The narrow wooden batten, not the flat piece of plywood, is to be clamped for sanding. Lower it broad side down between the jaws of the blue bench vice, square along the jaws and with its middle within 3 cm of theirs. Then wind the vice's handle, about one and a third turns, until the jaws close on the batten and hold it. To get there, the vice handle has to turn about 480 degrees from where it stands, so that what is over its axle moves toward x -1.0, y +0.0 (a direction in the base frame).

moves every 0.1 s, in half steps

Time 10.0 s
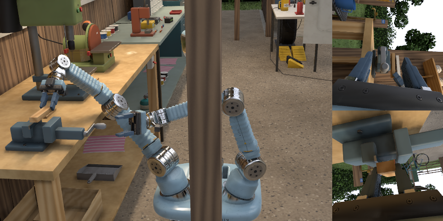C520 R369647676488558419599500485033e431670738 L439667669423488437503401516063e561653692

L490494503494506500500
hold
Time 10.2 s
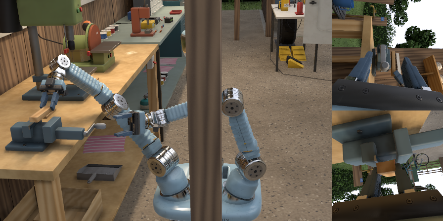C520 R369647676488558419599500485033e431670738 L438667669422487439503402517063e561654692

hold
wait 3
L504494500
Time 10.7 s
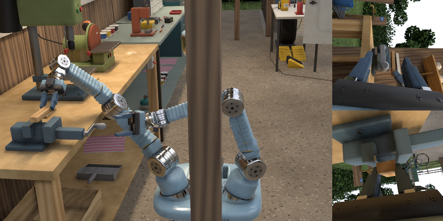C520 R369647676488558419599500485033e431670738 L439667669422487439503402517063e561654692

hold
L504494501
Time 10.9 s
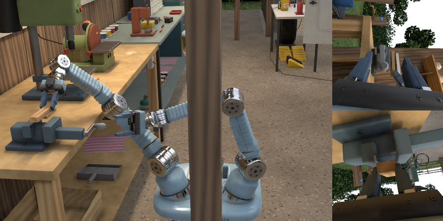C520 R369647676488558419599500485033e431670738 L439666669422487439503402517063e561654692

hold
hold
R503506499502500501500 L482496497
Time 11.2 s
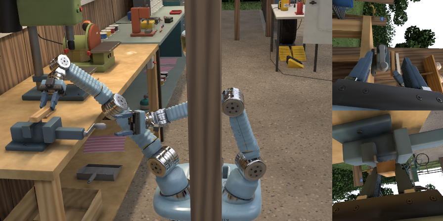C520 R369647676488558419599500485033e431670738 L439666669422487439503402517063e561654692

R503518497504500501500 L457496495
R503524497504500500500 L439498492500498500500
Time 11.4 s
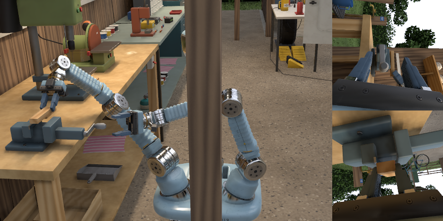C520 R369649676488559420599500485033e431670740 L435666668422487438503402517063e558655691

R504522500504500500500 L438496494
R504518501504500500500 L448496497
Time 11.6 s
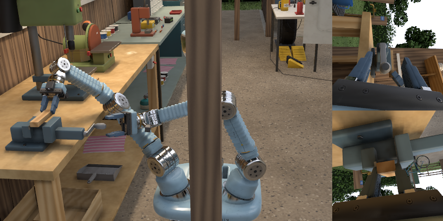C520 R369651675488560421599500485033e432670742 L430666667423487438503401517063e552657691

R504516501504500500500 L460496500
R503510503 L467496503
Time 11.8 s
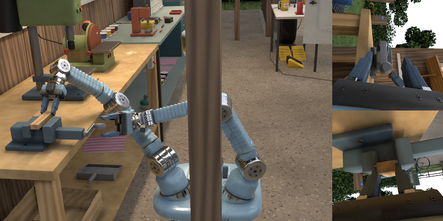C520 R369653675488561422599500485033e432670744 L424666667423487438503402517063e548659691

L473496505
L483496506
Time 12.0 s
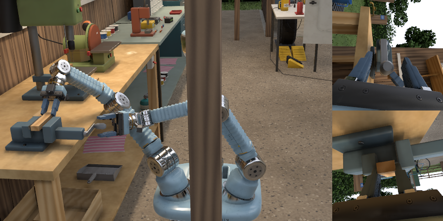C520 R369654675488562422599500485033e432670744 L422666667423487438503402517063e545660691

hold
hold
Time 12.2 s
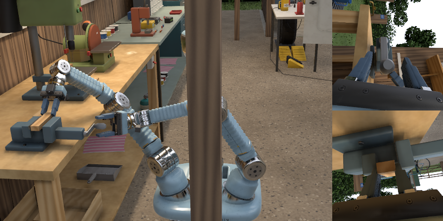C520 R369654676488562422599500485033e432670744 L420666668423487438503402517063e544661691

R502496501500500500529 L504498501500500500460
L502498501500500500460
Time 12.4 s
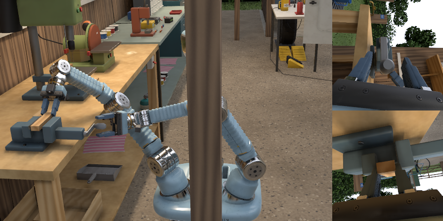C520 R369654676488562422599500485033e432670744 L420666668423487438503402517063e544661691

L502498501500500500460
L502498501500500500460
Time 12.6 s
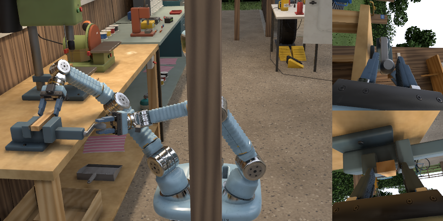C520 R369654675488562422599500485057e432670744 L420666668423487438503402517037e544661691

L504496501500500500470
hold
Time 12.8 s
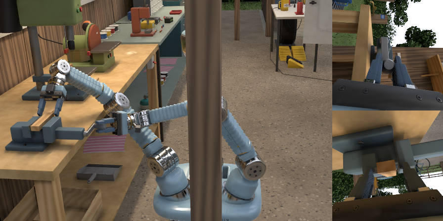C520 R369654675488562422599500485062e432670744 L420666668423487438502401517025e544661691

hold
R504496501
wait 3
R507494522 L502512501
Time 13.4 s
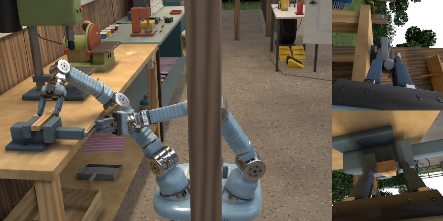C520 R369654675488562422599500485062e432670744 L420666668423487438502401517025e544661691

R512490543 L501532496
R518484567 L499560487
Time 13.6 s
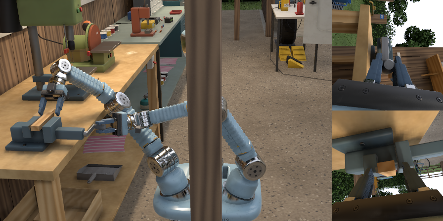C520 R370654679488562422599500485062e433670746 L420667668423486438503402519026e543661691

R524480573 L496582471
R529478575 L492584448
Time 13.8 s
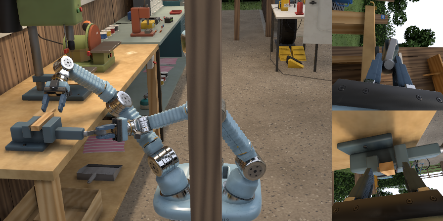C520 R372652686488561422599500485062e435670749 L420674666423485438503402519026e542662690

R534476568 L490576430
R531478554 L488556414
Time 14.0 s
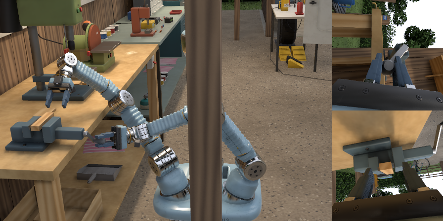C520 R375650693488561422599500485062e437670752 L418681660423485438503402519026e540664687

R526482540 L487540405
R515488523 L485514398
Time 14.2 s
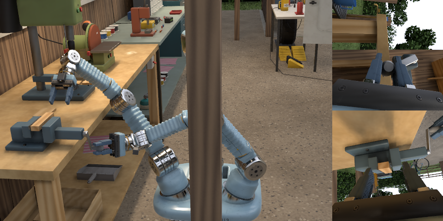C520 R377648697488561422599500485062e439669754 L417685652422486438503402519026e538666683

L485490398
L487464403
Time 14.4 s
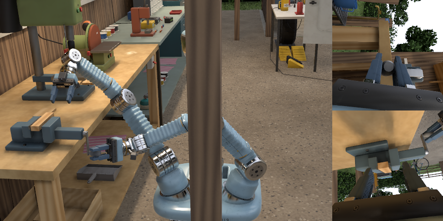C520 R378648698488562422599500485062e439669754 L415685643422486439503402518026e537668679

L490442413
L494422431
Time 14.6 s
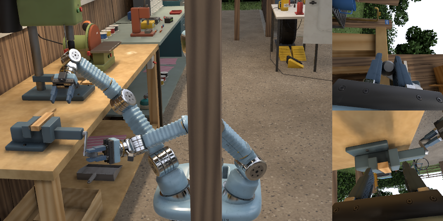C520 R378648698488562422599500485062e439669754 L413681635422487439503402518026e537670676

L498408450
L502398473
